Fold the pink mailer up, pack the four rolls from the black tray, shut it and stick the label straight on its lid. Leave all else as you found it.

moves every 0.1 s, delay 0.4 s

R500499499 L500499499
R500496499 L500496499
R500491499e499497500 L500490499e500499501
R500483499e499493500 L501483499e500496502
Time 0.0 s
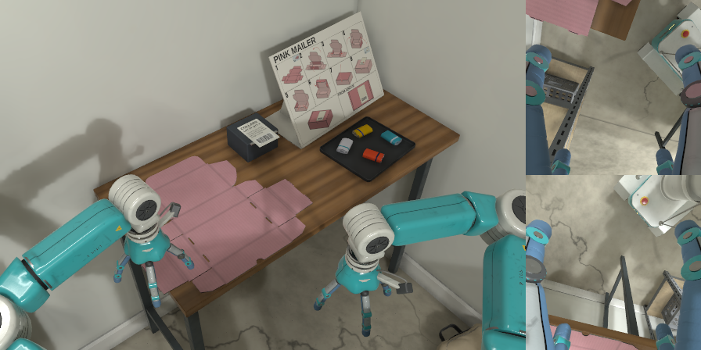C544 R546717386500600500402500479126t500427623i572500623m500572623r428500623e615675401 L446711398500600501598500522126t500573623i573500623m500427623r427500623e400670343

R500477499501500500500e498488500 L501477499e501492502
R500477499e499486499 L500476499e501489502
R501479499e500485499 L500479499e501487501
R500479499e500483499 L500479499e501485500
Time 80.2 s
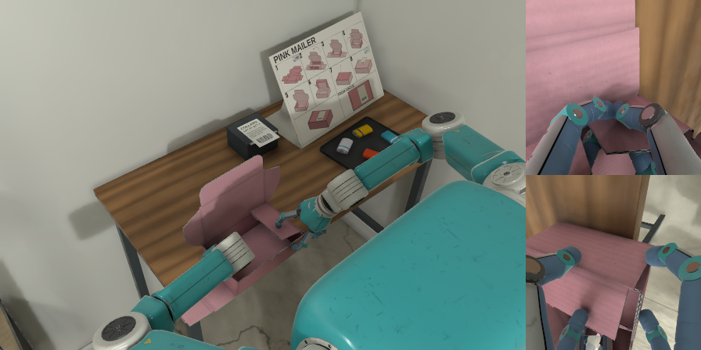C544 R521742451451585518494517402076t500455623i545500623m500544623r455500623e608689479 L469754431471585544408463509001t500506623i506500622m500491622r492500622e445696348

R496509507496502487500
R495508506496502487500
R496507505497502488500m500499500
R497507504497502489500m500498500
R497506504497503489500r501500500
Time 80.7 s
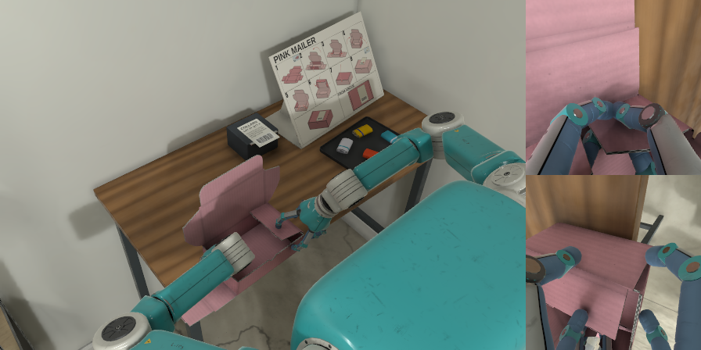C544 R521743451454587517494516402077t500455623i545500623m500545623r455500623e607689479 L469754431470584545408462510001t500506623i506500622m500491622r492500622e445696348

R497507504498502489500m500497501
R497507504498502489500
R497507503498502489500m500496500
R497507503497502489500
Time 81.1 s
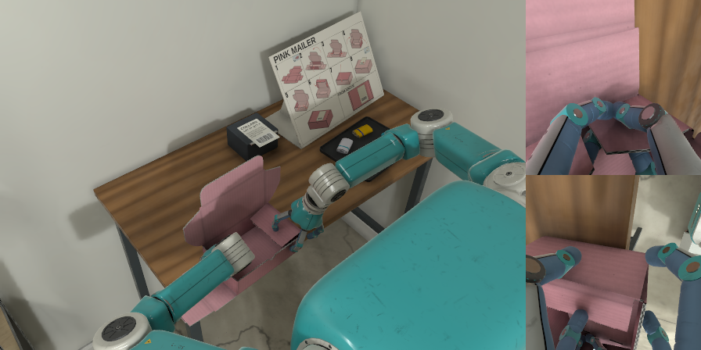C544 R520746452469594513494512401078t500455623i545500623m500547623r456500623e599687479 L469754431470584545408463510001t500506623i506500622m500491622r492500622e445696348

R498508505495501488500m500495500
R499510506493501486500
R501512506492501487500
R502513506493501489500
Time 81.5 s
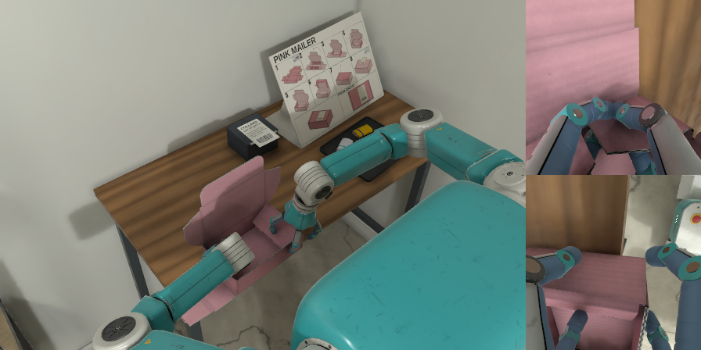C544 R519748452484598511493510401078t500455623i545500623m500547623r455500623e593686477 L469754431470584545408463510001t500506623i506500622m500491622r492500622e445696348

R506508509496501493500m500495500
R510501512r503500500
R512497513
R512496513500500500500m500495500r504500500
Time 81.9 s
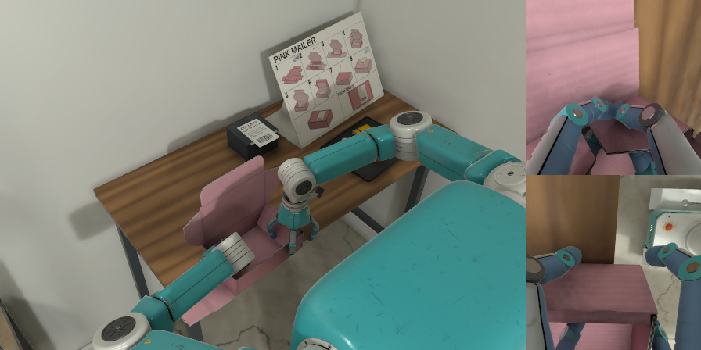C544 R520752453501600501494501400077t500455623i545500623m500546623r454500623e587686475 L469754431471584545408463510001t500506623i506500622m500491622r492500622e445696348

R511496512r505500500
R509496511500501500500
R507497509r508500500
R504499506m500497499r510500500
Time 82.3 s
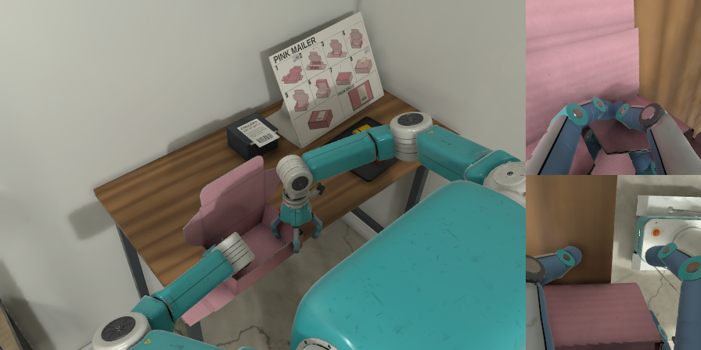C544 R523753456507600498493498400077t500455623i545500623m500545623r453500623e588687475 L469754431471585545408463510001t500506623i506500622m500491622r492500622e445696348

R501504503r513500500 L500517497
R499509502m500499499r514500499
R498514501m500500499r515500499
R498516501m500501500r515500499
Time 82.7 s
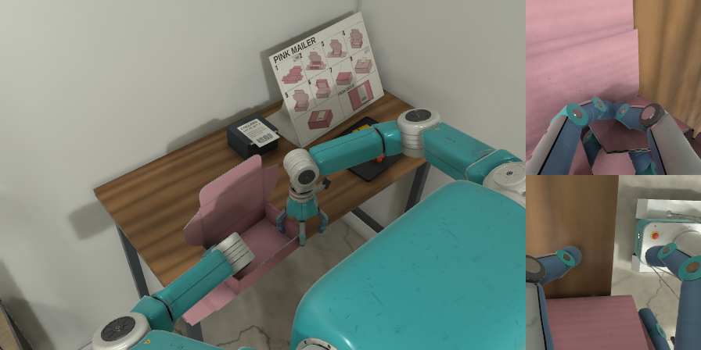C544 R527752459507600497494497400074t500455623i545500623m500543624r449500623e592686477 L469754431471585545408463510001t500506623i506500622m500491622r492500622e445696348

R499512502
Rm500501501
hold
Rr507500501
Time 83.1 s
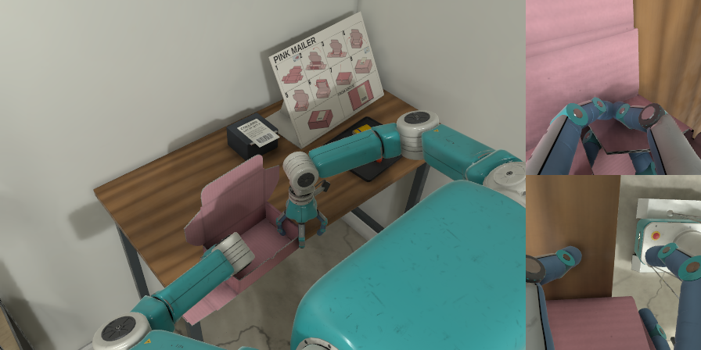C544 R526755459507600497494497400074t500455623i545500623m500542622r453500623e591687476 L469754431471584545408463510001t500506623i506500622m500491622r492500622e445696348

Rr507500502 Lt500478485i472500478m500528479r527500479
R503509501r506500502 L500515497t500492496i489500494m500511494r510500494
R502509501 L500513497t500501500i501500500m500499500r499500500
Rr505500502 L500511497t500502500i502500500m500498500r498500500
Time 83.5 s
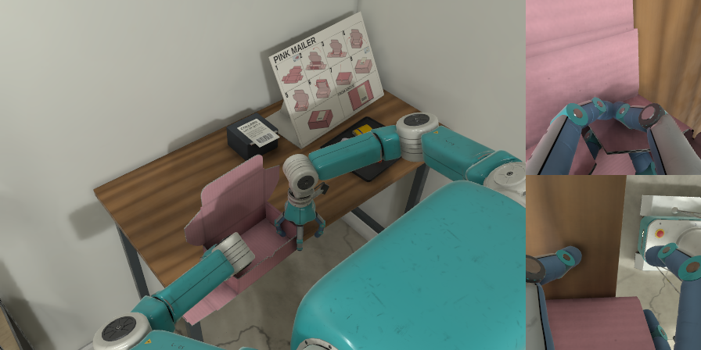C544 R525756459504600498494498400076t500455623i545500623m500545623r458500621e592688476 L469754431471584545408462510001t500506623i506500622m500491622r492500622e445696348

Rr503500503 L499508498t500502499i503500500m500496500r497500500
Rr502500503 L499503499t500503499i505500500m500495501r496500500
Rr501500503 L500501499t500514499i515500501m500484502r487500500
Rr500500503 L500499499t500521499i527500501m500472502r478500501
Rm500498500r499500503 L501494498t500526499i538500499m500460500r473500501
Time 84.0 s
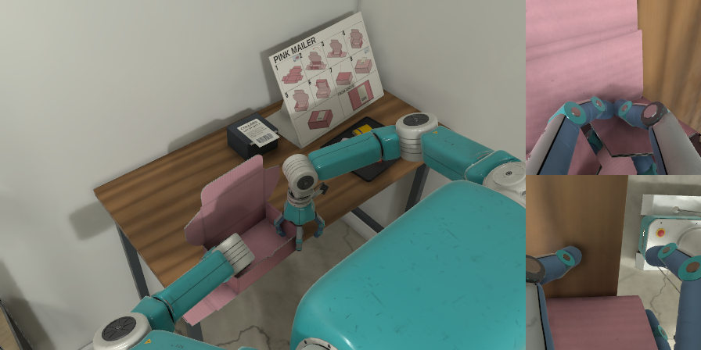C544 R524756459504600498494498400077t500455623i545500623m500545623r459500622e591688476 L469755430471585544408463511005t500509624i508500622m500491621r490500622e445696348

Rr498500503 L504481494t500523500i543500498m500455498r476500501
Rr497500503 L507468490498499499500i537500496m500460496r486500500
Rr496500503 L509463491497499496500i512500500m500485499r493500500
Rr495500503 L510467494494499492500i494500502m500508502
